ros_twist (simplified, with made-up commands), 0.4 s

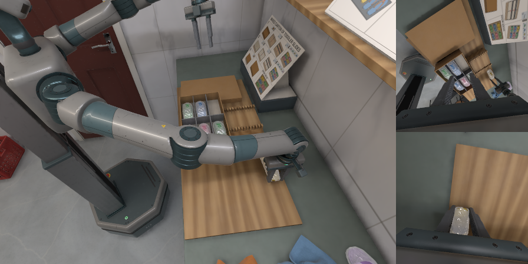R 603 -742 853, 0 0 -100, -87 50 0, 42. L 695 -164 1189, -14 -37 -92, 61 -77 21, 48. Base. Camera 169 -900 1631, 33 56 -76, 81 -58 -8

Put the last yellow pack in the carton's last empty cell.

right_twist: {linear: {x: 0.002, y: 0.016, z: 0.203}, angular: {x: 0.00, y: 0.00, z: 0.00}}
right_gripper: {position: 0.037}
left_twist: {linear: {x: 0.000, y: 0.000, z: 0.000}, angular: {x: 0.00, y: 0.00, z: 0.00}}
left_gripper: {position: 0.048}
cmd_vel: {linear: {x: 0.000, y: 0.000}, angular: {z: 0.000}}
